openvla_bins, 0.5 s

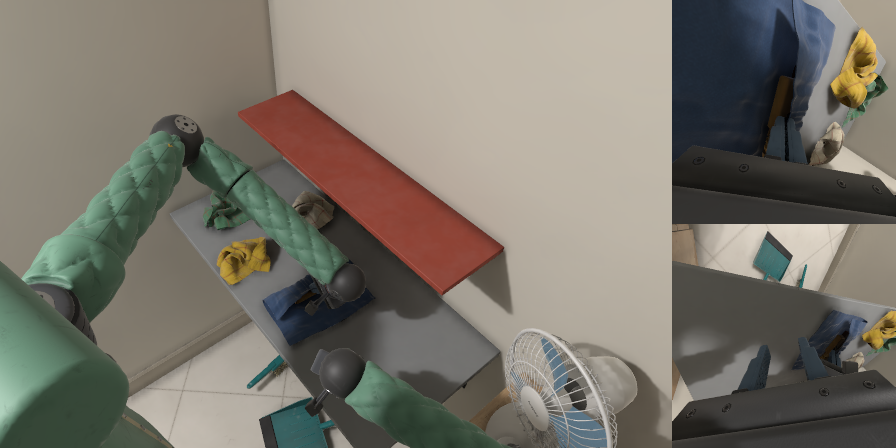R 3 324 1141, -5 26 97, -90 -43 6, 40. L -56 170 1389, -39 16 90, -47 -88 -5, 2. Base. Camera 1164, 0 -69 -72

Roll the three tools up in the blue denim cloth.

128 128 128 128 128 128 93 128 129 128 130 126 130 1 128 128 128
